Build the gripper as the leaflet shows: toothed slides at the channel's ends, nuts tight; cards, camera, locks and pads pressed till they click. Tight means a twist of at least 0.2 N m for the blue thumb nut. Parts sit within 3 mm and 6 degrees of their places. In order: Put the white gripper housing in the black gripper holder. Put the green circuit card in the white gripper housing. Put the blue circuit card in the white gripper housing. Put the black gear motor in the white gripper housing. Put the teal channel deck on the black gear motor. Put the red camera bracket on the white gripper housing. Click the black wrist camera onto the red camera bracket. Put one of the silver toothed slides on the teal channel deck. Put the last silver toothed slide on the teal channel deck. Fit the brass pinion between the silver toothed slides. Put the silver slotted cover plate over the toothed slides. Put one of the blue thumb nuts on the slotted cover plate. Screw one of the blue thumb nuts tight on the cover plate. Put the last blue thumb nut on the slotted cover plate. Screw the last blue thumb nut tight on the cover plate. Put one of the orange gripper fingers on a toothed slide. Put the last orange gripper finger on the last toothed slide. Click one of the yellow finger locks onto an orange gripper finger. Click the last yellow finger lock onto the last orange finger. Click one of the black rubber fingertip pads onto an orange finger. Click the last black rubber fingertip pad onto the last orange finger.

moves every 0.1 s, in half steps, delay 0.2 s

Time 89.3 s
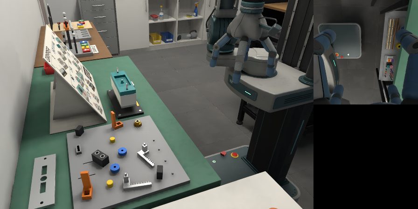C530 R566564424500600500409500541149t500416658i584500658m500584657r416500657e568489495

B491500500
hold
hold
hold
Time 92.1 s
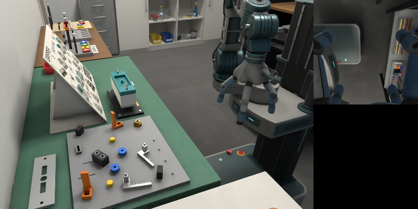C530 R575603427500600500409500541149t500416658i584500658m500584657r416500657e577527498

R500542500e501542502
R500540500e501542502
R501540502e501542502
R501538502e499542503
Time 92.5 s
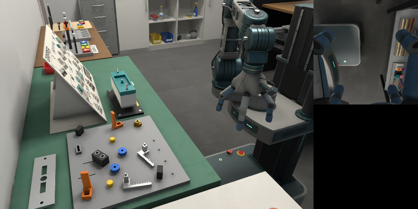C530 R575612427500600500409500541149t500416658i584500658m500584657r416500657e577536498

R500530500e499542503
R499518498e500530500
R500508500
hold
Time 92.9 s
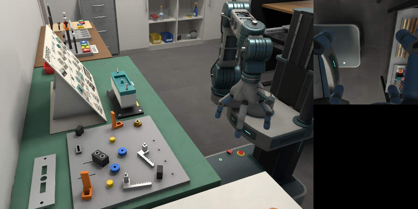C530 R575619427500600500409500541149t500416658i584500658m500584657r416500657e577544498

R500502500
hold
hold
R491504518500506500500t500504500i496500500m500495500r505500500
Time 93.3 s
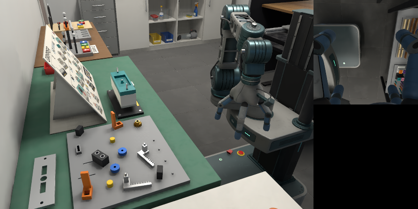C530 R575619427500600500409500541149t500416658i584500658m500584657r416500657e577544498

R482508538500512500500i491500500
R467514571500522500500t500504500i496500500m500495500r505500500
R455520594500530500500t500509500i492500500m500490500r510500500
R449522609500536500500t500503500i496500500m500494501r506500501
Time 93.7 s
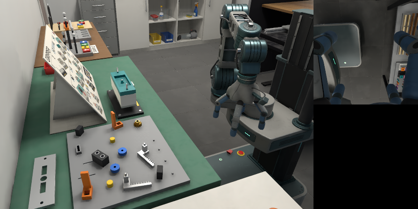C530 R571621435500600500413500549140t500420658i578500658m500579657r421500658e578544506

R448524611499538498500t500512501i480500501m500480501r520500501
R450526611502536499500t500508500i493500500m500496500r504500500
R450530611502536499500t500510499i491500499m500493499r506500499
R450532611502536499500t500507499i499500499r502500499
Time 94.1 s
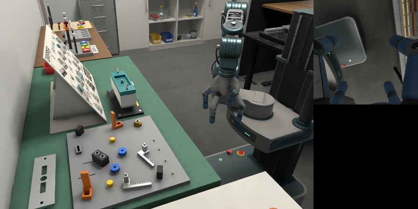C530 R561626458501600500429501570114t500432658i565500659m500565658r435500659e586545524

R450534613500536500500t500508499i493500499m500491499r509500499
R452538612501536502500t500505500i496500500m500495500r504500500
R454542611503536503500t500505500i491500500m500490500r509500500
R454546611503536503500t500505500i495500500m500495500r505500500
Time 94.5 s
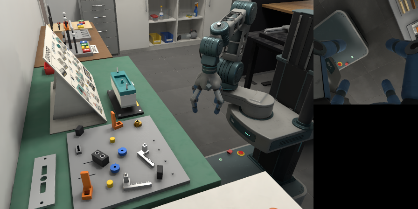C530 R552632479502600499446502584102t500440657i561500658m500561657r439500657e595546530

R455550613501536504500t500505500i495500500m500495500r505500500e506488494
R457558614502536506500t500501500i498500500m500498500r502500500
R462562615504538505500t500508499i486500498m500486498r514500498
R462566609504538505500t500502500i497500500m500498500r503500500
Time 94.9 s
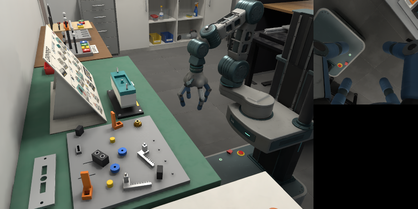C530 R542644506500600500474500596090t500445657i555500658m500554657r445500658e600544530

R467570611502538506500t500509499i488500498m500488498r512500498
R472574609502538506500t500498501i504500501m500504501r496500501
R479576605504540505500
R488578599503542503500i506500501r494500501
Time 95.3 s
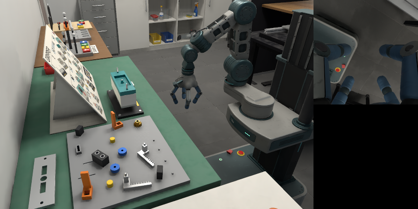C530 R535659529498600501502499600074t500452657i546500657m500545657r454500657e590545530

R496580597501542502500t500499500i503500500e437532545
R504582592498544501500
R518582587497546499500m500501500
R530582579496548495500
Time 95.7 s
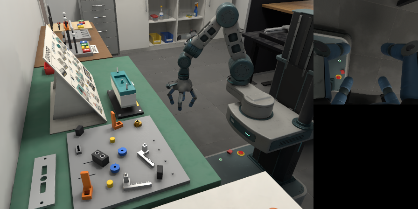C530 R534673547499600502528499596084t500448658i552500658m500551658r448500658e579549536

R542582572494550494500
R554582564491552493500
R563582554491552493500
R575580544490552491500
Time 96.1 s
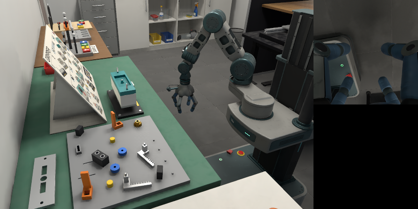C530 R544693565504600496564501577084t500448658i552500658m500552658r448500658e568562554

R585576536490550489500
R591574525490548491500
R596572513491544493500e541558568
R599568499494540494500
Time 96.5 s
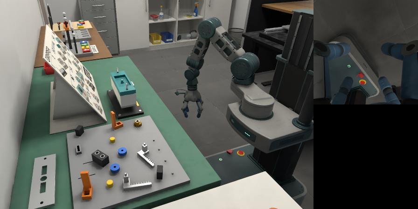C530 R561709572508599486587500548084t500448658i552500658m500552658r448500658e570575571

R602564488498534494500
R601560475501528496500
R602556464504524499500
R602552452506518500500
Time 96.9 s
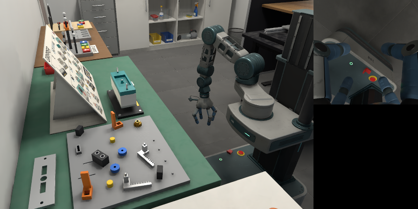C530 R582723570507598481597498524084t500448658i552500658m500552658r448500658e579587583

R598548442509514501500
R591544439511510500500e529572515
R583538439509510501500e533574510
R572532445509508501500e528572507
